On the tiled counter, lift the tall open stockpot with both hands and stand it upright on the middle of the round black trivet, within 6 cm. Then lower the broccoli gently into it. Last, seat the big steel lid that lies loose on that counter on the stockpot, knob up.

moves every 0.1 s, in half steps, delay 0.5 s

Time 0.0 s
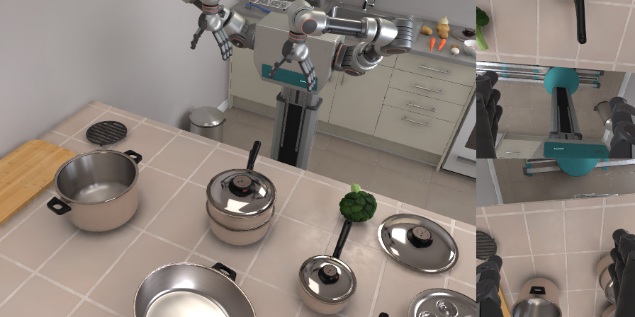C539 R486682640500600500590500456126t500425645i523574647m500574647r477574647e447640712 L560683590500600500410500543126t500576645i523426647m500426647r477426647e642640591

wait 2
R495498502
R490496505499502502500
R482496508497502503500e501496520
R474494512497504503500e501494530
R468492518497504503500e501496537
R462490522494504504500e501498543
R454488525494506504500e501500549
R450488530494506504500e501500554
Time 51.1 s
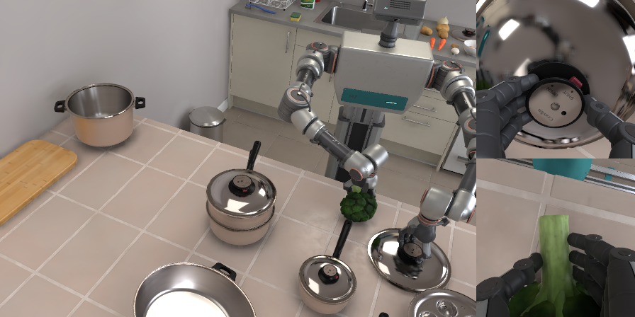C539 R630777547504597526599500486028t500477644i523523646m500523646r477522647e564704582 L664782484500600500524500403056t500538644i523472646m500465647r477471646e717702544

R499442502 L502444501
R502416501 L499416502
R499398502 L499398504
R494388500r500484494 L501390503
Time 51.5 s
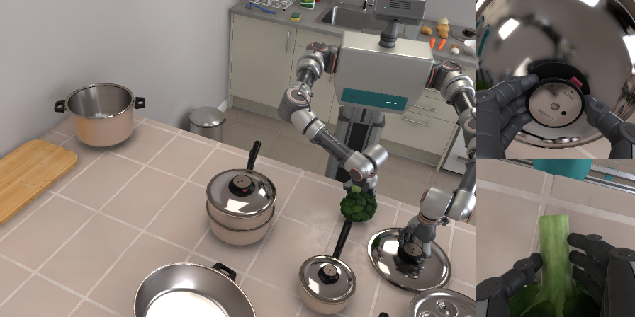C539 R630777547504597526599500486028t500477644i523523646m500523646r477522647e564704582 L664781484500600500524500403056t500538644i523472646m500465647r477471646e717702544

R487388495497500501500 L502392501e502442505
R469396486493500502500 L500398500e499444508
R449406477489500502500 L499406502e495454507
R431422468485500501500 L499420502e495462509
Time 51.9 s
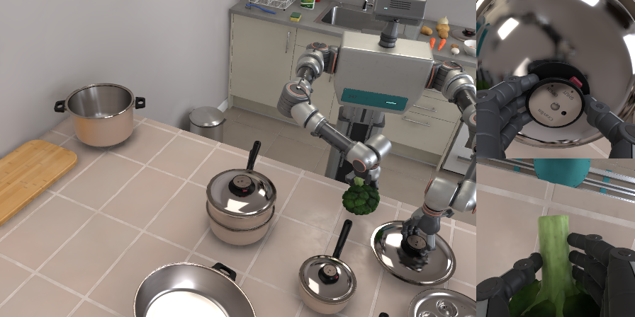C539 R630764547504596526599500486028t500477644i523522646m500523646r477523647e563699582 L664768484500600500524500403056t500538644i523472646m500465647r477471646e718696544

R420436463484500503500 L499432502
R412444461482500504500 L499440502
R413448459482500504500 L499446502
R413452459482500504500 L500448500
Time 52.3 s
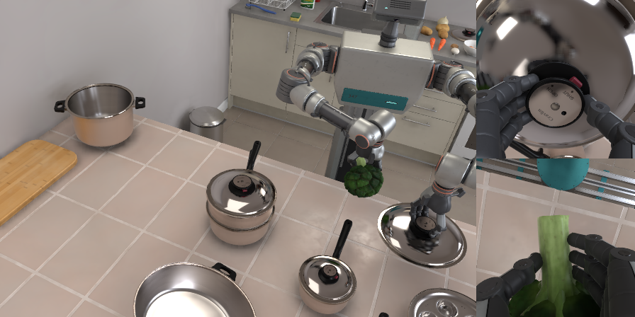C539 R625741544503597523599500486028t500477644i523522646m500523646r477522647e560686584 L664746484500600500524500403056t500538644i523472646m500465647r477471646e719684545

R417454460482500504500 L499450502
R423456465482500504500 L499452502
R438464472484500503500 L501460503
R463478484 L502476501
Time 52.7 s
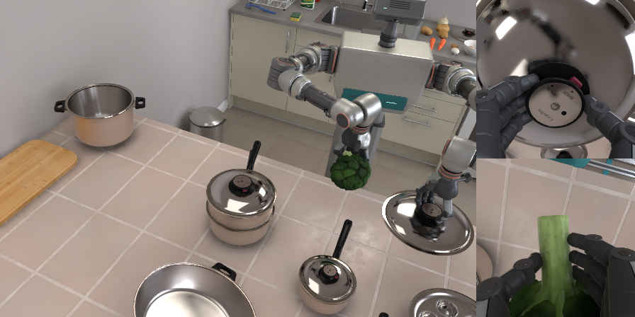C539 R607728536502599511599500486028t500477644i523522646m500523646r477522647e552678590 L664732484500600500524500403056t500538644i523472646m500465647r477471646e718677547

hold
hold
hold
R501496503497500501500
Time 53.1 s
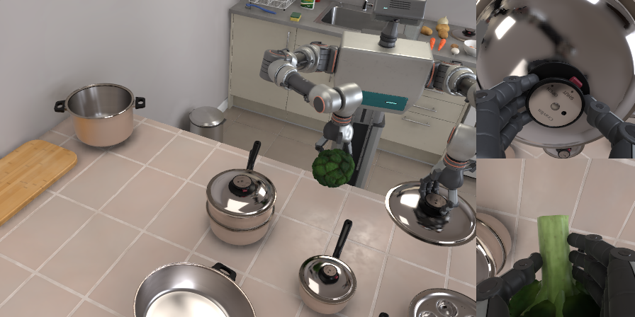C539 R589719527500600499599500486028t500477644i523522646m500523646r477522647e545673596 L664722484500600500524500403056t500538644i523472646m500465647r477471646e716673548

hold
L498496506
hold
hold
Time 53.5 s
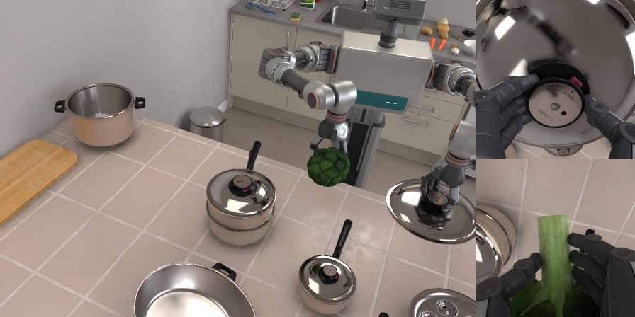C539 R587717525500600497599500486028t500477644i523522646m500523646r477522647e544673597 L664721483500600500524500403056t500538644i523472646m500465647r477471646e715672548

hold
L501496503 B500498499
B499494496
B497487492
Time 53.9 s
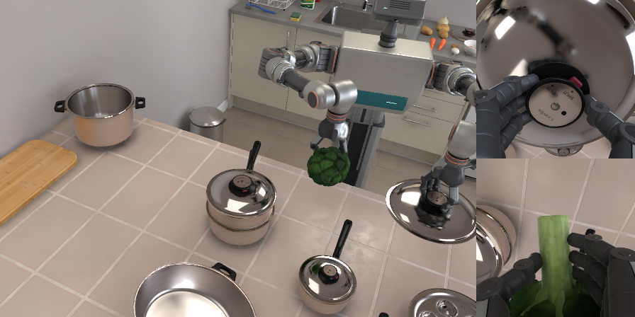C539 R587717525500600497599500486028t500477644i523522646m500523646r477522647e544672597 L664721484500600500524500403056t500538644i523472646m500465647r477471646e716672548

B495480487
B494472482
B494465477
B493459474
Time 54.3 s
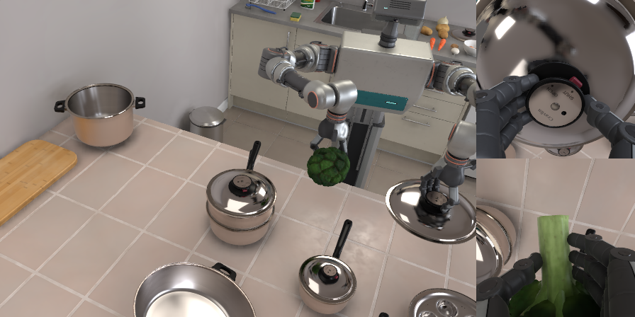C539 R586717525500600497599500486028t500477644i523522646m500523646r477522647e543672597 L663721484500600500524500403056t500538644i523472646m500465647r477471646e715672548

B493454470
B494449467
Rt500523491r500483493 B494443464
B495438462
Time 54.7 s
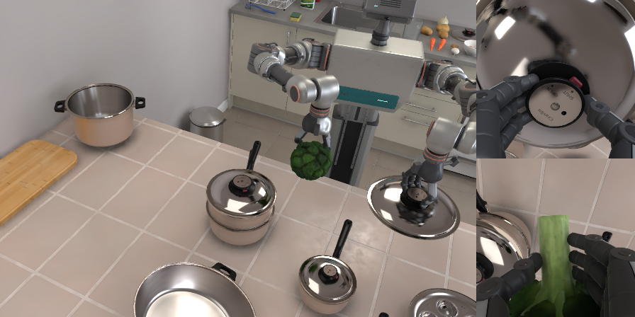C539 R571717534499600497598500482028t500477644i523522646m500523646r477522647e534672605 L646721489500600500520500402056t500538644i523472646m500465647r477471646e704672550

B496435460
B498432458
B501430456
B503429456
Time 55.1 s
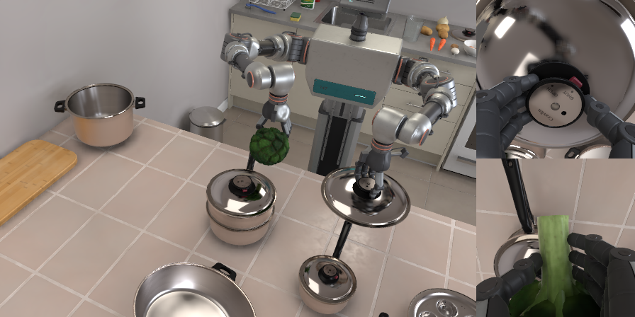C539 R539717551499600497596500473028t500477644i523522646m500523646r477522647e510672625 L610721499500600500510500401056t500538644i523472646m500465647r477471646e674672555

B505429456
B508429456
L503494503499500502500 B510431457
L501496503 B512434458
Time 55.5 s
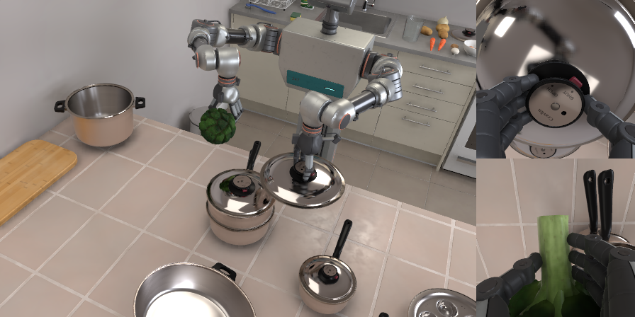C539 R497717577499600497592500461028t500476644i523522646m500522646r477522647e478672654 L560721517500600500498500400056t500538644i523472646m500465647r477471646e633672565

B513438460
B514441462
B515446465
B515451468
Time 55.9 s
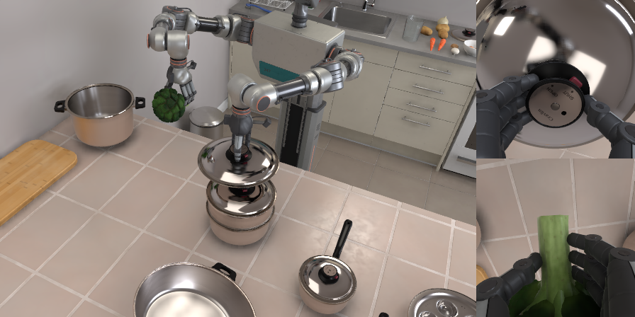C539 R454717607499600497586500449028t500476644i523522646m500522646r477522647e446672686 L509721539500600500485500401056t500538644i523472646m500465647r477471646e587672577

B515457471
B514463475
B511470479
B509476483
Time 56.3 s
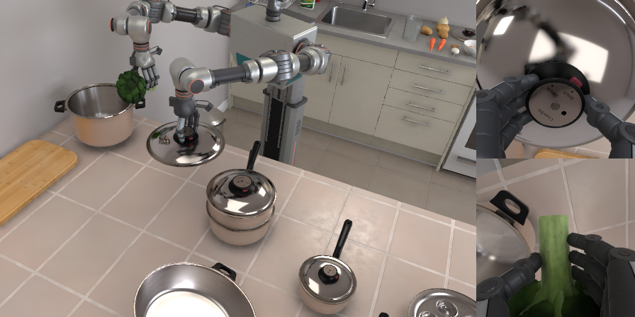C539 R417717636498600497579500439028t500476644i523522646m500522646r477522647e419672716 L464721561500600500473500404056t500538644i523472646m500465647r477471646e546672590

B508483488
L507494498 B505489492
hold
hold
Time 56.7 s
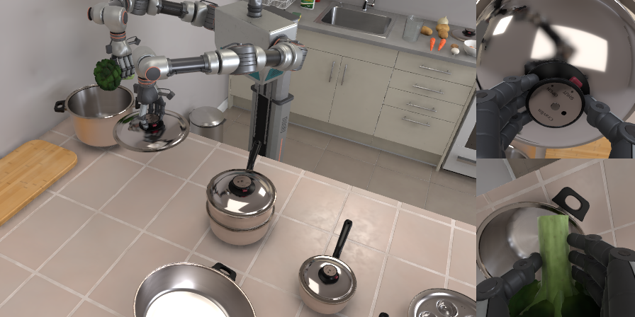C539 R393717656498600497574499432028t500476644i523522646m500522646r477522647e400672737 L433721578500600500465500406056t500538644i523472646m500465647r477471646e516671600

hold
Ri500488497
hold
hold
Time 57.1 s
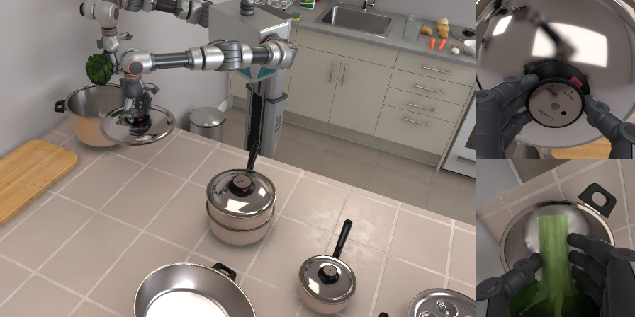C539 R384717664498600498571499430028t500476644i523522646m500522646r477522647e393672747 L421721585500600500462500408056t500538644i523472646m500465647r477471646e503671605

hold
hold
hold
R485502484
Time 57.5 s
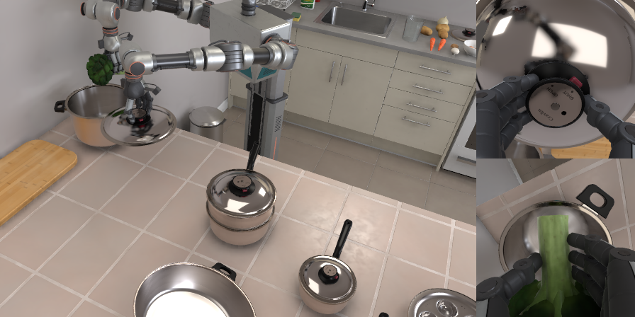C539 R385717663498600498572500430028t500476644i523522646m500522646r477522647e393672747 L423721584500600500462500408056t500538644i523472646m500465647r477471646e503671605

R462508464
R447518448499498502500
R445530443
R460558457
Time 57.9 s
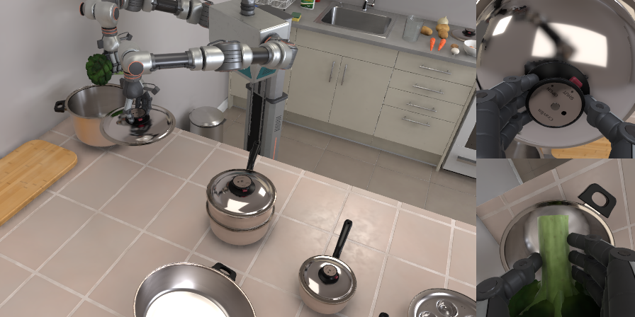C539 R385717664498600498571500430028t500476644i523522646m500522646r477522647e393672747 L422721585500600500462500408056t500538644i523472646m500465647r477471646e503671605

R480580480497498503500
R493594495
R497596501
R499596502
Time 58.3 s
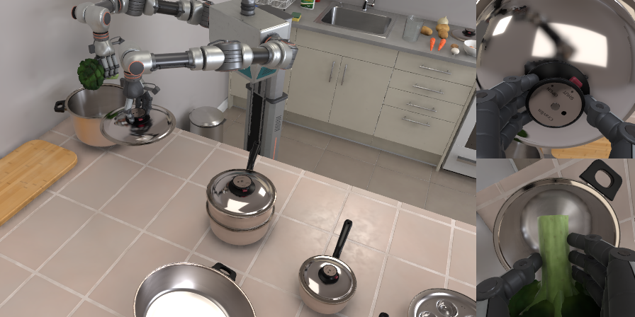C539 R376720656498600498572500431028t500476644i523522646m500522646r477522647e395674739 L422721585500600500462500408056t500538644i523472646m500465647r477471646e503671605

R502594501499500502500
R502588501
R502580501
R502568501
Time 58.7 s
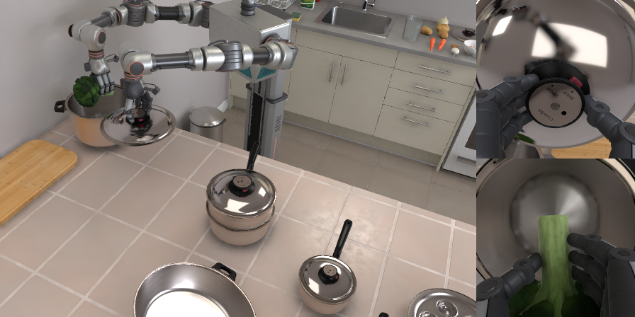C539 R372739651498600498572500431028t500476644i523522646m500522646r477522647e396683732 L422721585500600500462500408056t500538644i523472646m500465647r477471646e503671605

R501560503
R501550503
R502542501
R503530499
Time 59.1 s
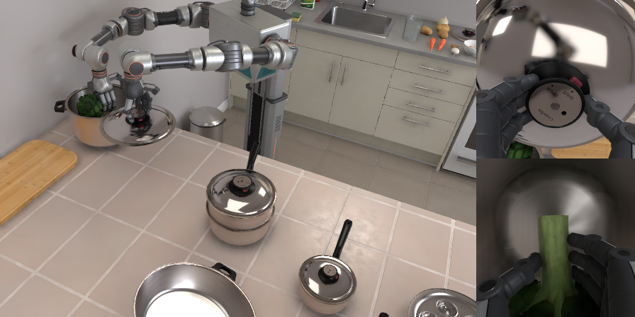C539 R372759651498600498572500431028t500476644i523522646m500522646r477522647e395694733 L422721585500600500462500408056t500538644i523472646m500465647r477471646e503671605

R502522501
R501510503
hold
hold
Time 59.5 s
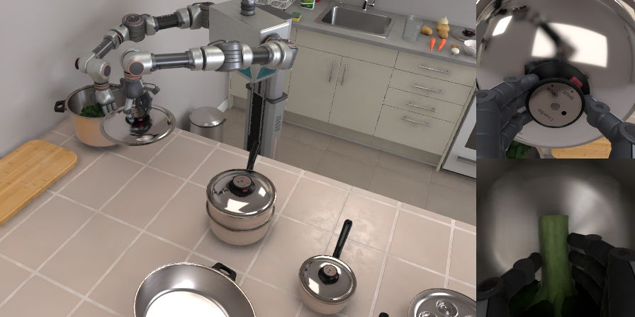C539 R372773651498600498572500431028t500476644i523522646m500522646r477522647e395702732 L422721585500600500462500408056t500538644i523472646m500465647r477471646e503671605

R500498500
R500500500500500500500t500518494i500491498m500488496r500488495
Rt500506499i500497500m500496499r500496499
Rt500499500i500501500m500501500r500501500
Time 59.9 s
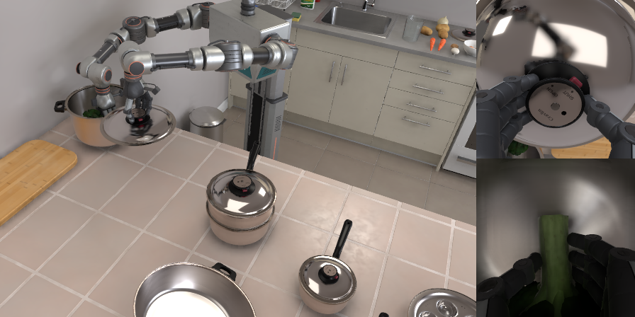C539 R372777651497600497572500431028t500476644i523522646m500522646r477521646e395704732 L422721585500600500462500408056t500538644i523472646m500465647r477471646e503671605

Rt500499500i500501500m500501500r500501500
Rt500499499i500502499m500502500r500502500
Rt500499500i500502500m500502500r500502500
Rt500495500i500506500m500506500r500507500
Rt500488500i500511500m500511500r500512500
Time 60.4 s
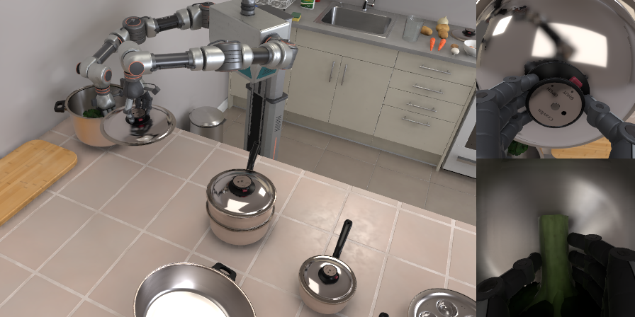C539 R372777651497600497572500431029t500476645i523522647m500523646r477522646e395705732 L422721585500600500462500408056t500538644i523472646m500465647r477471646e503671605

Rt500490500
hold
Ri500503500
hold
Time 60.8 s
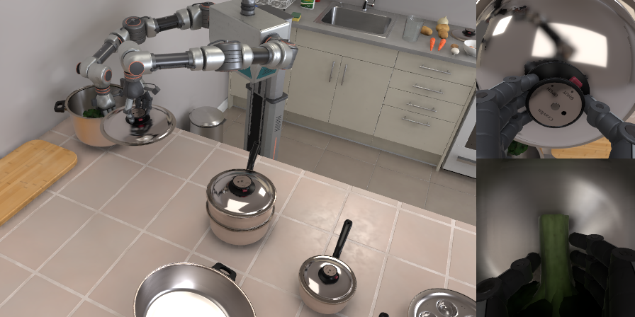C539 R372777651497600497572500431034t500473645i523525646m500525647r477524646e395705732 L422721585500600500462500408056t500538644i523472646m500465647r477471646e503671605

R500494500
R500472500 L505496498500496500500
R502444501 L511496493500490500500
R502418501 L518496487500486500500
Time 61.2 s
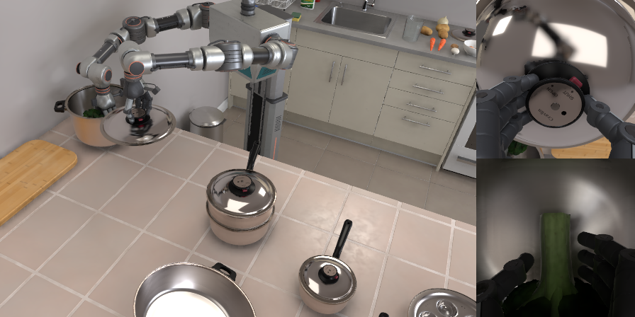C539 R372777651497600497572500431053t500464645i523535646m500535647r477535646e395705732 L422721585500600500462500408056t500538644i523472646m500465647r477471646e503671605

R502402501 L520496486500484500500
R500392500 L520496486500484500500
R502392501 L521496484500482500500
R513394500501496498500 L522496482500480500500
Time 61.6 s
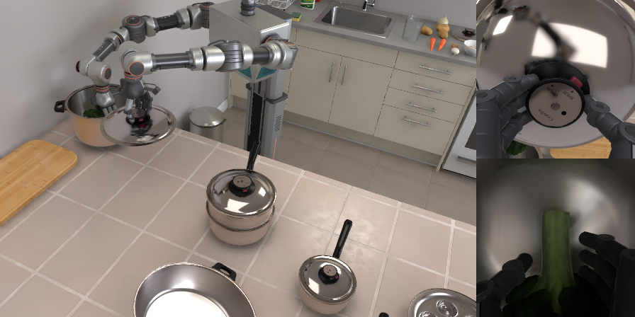C539 R372773651497600497572500431055t500463645i523536646m500536647r477536646e395703732 L423721584500600500464500407056t500538644i523472646m500465647r477471646e503671605

R528402500500488500500 L522496481500480500500
R556428498502478501500 L524496481500480500500t500474494i500511498m500523494
R582458497502470501500 L523496483500480500500
R594478495502464501500 L522496482500482500500
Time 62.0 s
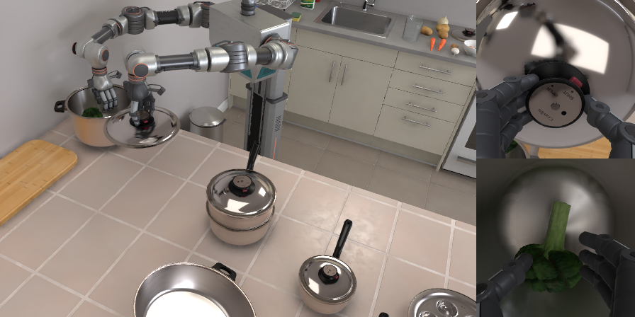C539 R372752651497600497572500431055t500463645i523536646m500536647r477536646e395693733 L427721581500600500475500403056t500538644i523472646m500465647r477471646e507671602

R596486495502462501500e504480500 L519498484500484500500
R596488495503464499500 L518498486500482500500
R596490495503464499500 L520496486500482500500
R596490495500464500500 L520496486500484500500
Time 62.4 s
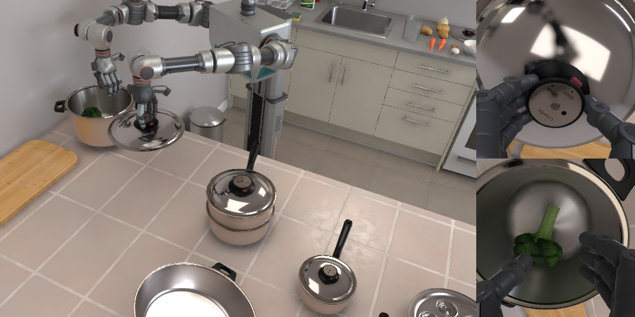C539 R381734651497600497580501440055t500463645i523536646m500536647r477536646e396683734 L432721577500600500490500400056t500538645i523472646m500465647r477471646e511670599

R593490497500464500500 L520496486500484500500
R587490496503466499500 L518496487500484500500
R578490497503470499500 L516496487500486500500
R565492497500474500500 L512496490501488498500
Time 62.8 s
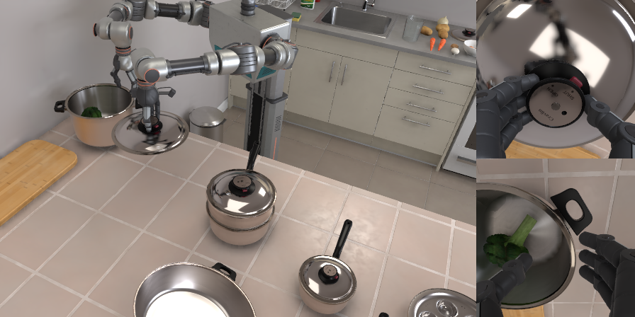C539 R401730650497600498593502464055t500463645i523536646m500536647r477536646e396678734 L436721573500600500504500400056t500539645i523472646m500465647r477471646e515669597

R552494498500480500500 L511496493501490498500
R530496499501488498500 L505496498
hold
hold
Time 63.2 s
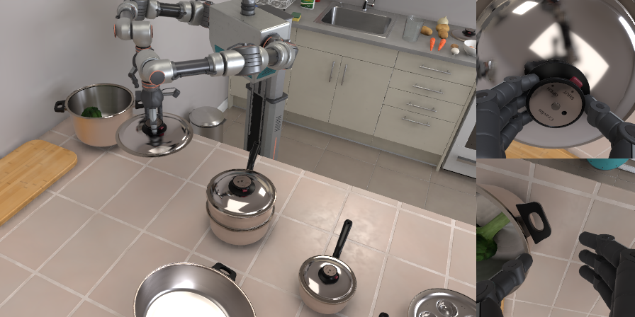C539 R421728649497600498599503490055t500463645i523536646m500536647r477536646e399676730 L440721570500600500516500401056t500539645i523472646m500465647r477471646e519669595

L499498502
hold
hold
hold
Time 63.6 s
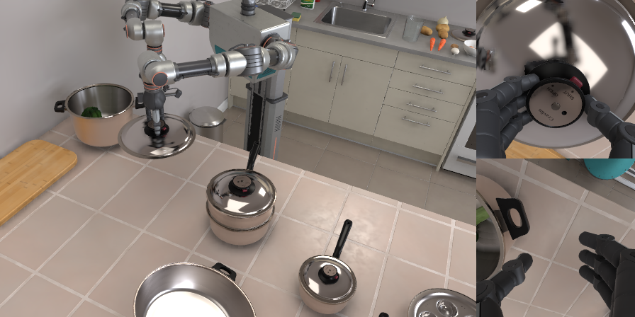C539 R430727648497600498600503503055t500463645i523536646m500536647r477536646e401675727 L442721568500600500522500402056t500539645i523472646m500465647r477471646e520669594

L501496498
hold
hold
hold
